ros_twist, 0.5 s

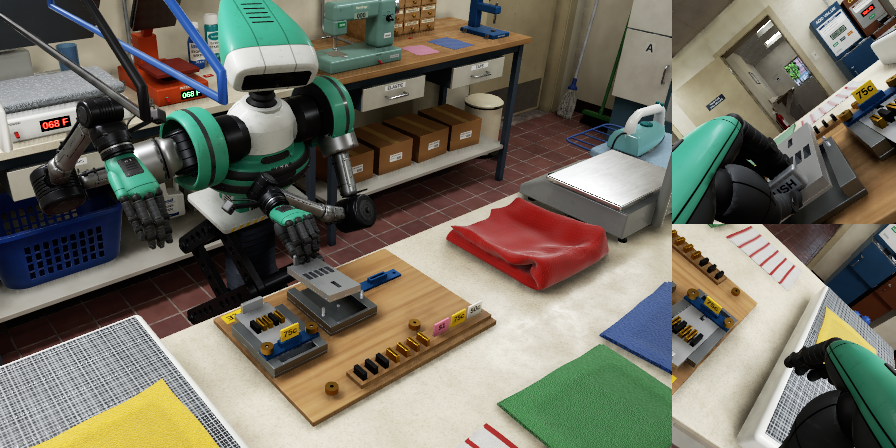R 340 -467 262, 0 0 -100, 100 0 0, 96, tips 15 -12 123, 21 106 124, 4 106 125, -13 107 122, -28 104 102. L 390 -150 84, 64 -10 -76, -75 12 -65, 8, tips 15 -35 125, 20 -58 126, 5 -58 125, -12 -59 122, -28 -53 109. Base. Camera 1347 -924 870, -64 59 -49, 67 74 2

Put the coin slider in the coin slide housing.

right_twist: {linear: {x: 0.000, y: 0.000, z: 0.000}, angular: {x: 0.00, y: 0.00, z: 0.00}}
right_gripper: {position: 0.096}
right_thumb: {thumb_x: 0.000, thumb_y: 0.000, thumb_z: 0.000}
right_index: {index_x: 0.000, index_y: 0.000, index_z: 0.000}
right_middle: {middle_x: 0.000, middle_y: 0.000, middle_z: 0.000}
right_ring: {ring_x: 0.000, ring_y: 0.000, ring_z: 0.000}
right_little: {little_x: 0.000, little_y: 0.000, little_z: 0.000}
left_twist: {linear: {x: -0.001, y: -0.002, z: -0.023}, angular: {x: -0.02, y: 0.04, z: 0.04}}
left_gripper: {position: 0.000}
left_thumb: {thumb_x: 0.000, thumb_y: 0.000, thumb_z: 0.000}
left_index: {index_x: 0.000, index_y: 0.000, index_z: 0.000}
left_middle: {middle_x: 0.000, middle_y: 0.000, middle_z: 0.000}
left_ring: {ring_x: 0.000, ring_y: 0.000, ring_z: 0.000}
left_little: {little_x: 0.000, little_y: 0.000, little_z: 0.000}
cmd_vel: {linear: {x: 0.000, y: 0.000}, angular: {z: 0.000}}
